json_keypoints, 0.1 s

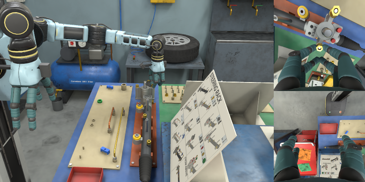R 309 -361 411, 0 0 -100, 0 100 0, 112, tips 19 -66 131, 19 66 131, -19 66 131, -19 -66 131. L 620 315 149, 0 0 -100, -37 93 0, 10, tips 19 13 130, 19 -13 131, -19 -6 128, -19 6 128. Base. Camera 594 -893 757, -5 88 -47, 100 6 0
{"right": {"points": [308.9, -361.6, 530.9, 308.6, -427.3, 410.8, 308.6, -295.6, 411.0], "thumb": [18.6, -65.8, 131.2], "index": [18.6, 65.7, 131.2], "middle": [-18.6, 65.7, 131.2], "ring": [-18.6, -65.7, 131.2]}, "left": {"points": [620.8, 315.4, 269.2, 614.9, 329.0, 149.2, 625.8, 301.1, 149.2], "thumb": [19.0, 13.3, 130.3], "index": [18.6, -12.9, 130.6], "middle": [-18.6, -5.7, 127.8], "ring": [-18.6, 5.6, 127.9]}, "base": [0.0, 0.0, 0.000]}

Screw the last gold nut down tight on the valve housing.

{"right": {"points": [308.4, -361.4, 531.1, 308.2, -427.1, 411.0, 308.3, -295.4, 411.2]}, "left": {"points": [621.8, 302.4, 270.5, 624.5, 311.5, 150.5, 618.2, 292.5, 150.5], "thumb": [18.9, -2.7, 123.6], "index": [18.6, 11.7, 117.9], "middle": [-18.6, 10.3, 118.7], "ring": [-18.6, -10.1, 118.8]}}
